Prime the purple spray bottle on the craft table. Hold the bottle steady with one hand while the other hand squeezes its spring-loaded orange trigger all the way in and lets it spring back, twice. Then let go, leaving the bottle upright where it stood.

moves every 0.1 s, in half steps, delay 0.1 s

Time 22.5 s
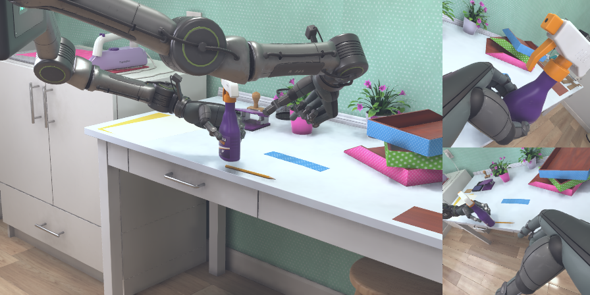C518 R534609650426561528555531577073t518493648i518617649m507552588r488547578l474546570e484560580 L505648750548541422415500447045t518476648i525414649m505412649r485412645l467417630e383596751

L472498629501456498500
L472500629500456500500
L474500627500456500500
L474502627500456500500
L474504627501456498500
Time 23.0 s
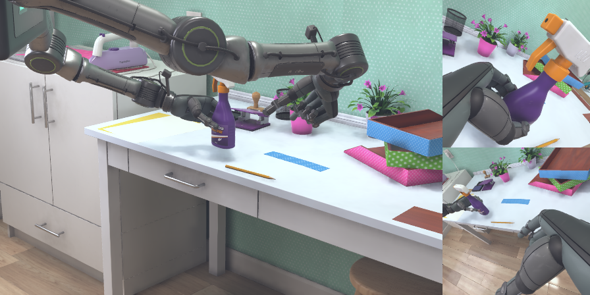C518 R534609650426561528555531577073t518493648i518617649m507552588r488547578l474546570e484560580 L500649779570541442436500423045t518476648i525414649m505412649r485412645l467417630e378591756

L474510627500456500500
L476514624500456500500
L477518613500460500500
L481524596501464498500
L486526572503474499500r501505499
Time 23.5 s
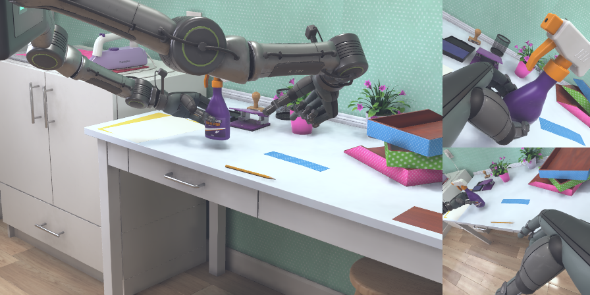C518 R534609650426561528555531577073t518493648i518617649m507552588r488547578l474546570e484560579 L496652804583540463459499409045t518476648i525414649m505412649r485412645l467417630e381590757

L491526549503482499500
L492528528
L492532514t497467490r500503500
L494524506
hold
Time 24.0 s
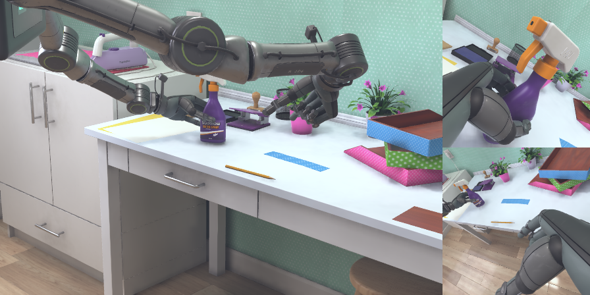C518 R534609650426561528555531577073t518493648i518617649m507552588r488547578l474546570e484559580 L496657813587540471469500405039t520472647i525416649m505414648r485414645l467416630e389592755

R493494496 Lt502479492i500512497m500509499r500504499l500502500
L497500493t501492499i500504500m500505501r500503499l500502500
L498498496500500500500t501496500i500502501
L498498496t500501501i500499501m500500501r500501500
L497500498t500503502i500496502m500498502r500499501l500501500
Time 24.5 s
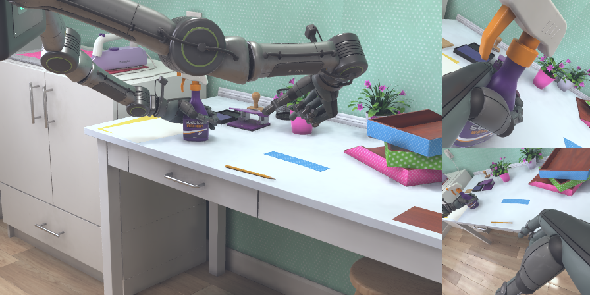C518 R534609649426561528555531577073t518493648i518617649m507552588r488547578l474546570e484560579 L495658814587541472469501405001t519450642i524435646m505428646r486419643l467416630e389592755

Lt499513505i500487504m500489503r500492502l500497500
L495498497t500528505i501471504m500477503r500479502l498482500
L495498497t499542504i501461502m500472502r500472500l500476499
L494498499t500537501i500471500m500473500l500477497
L493494500t499529498i500484499m500483499r500489499l501488497
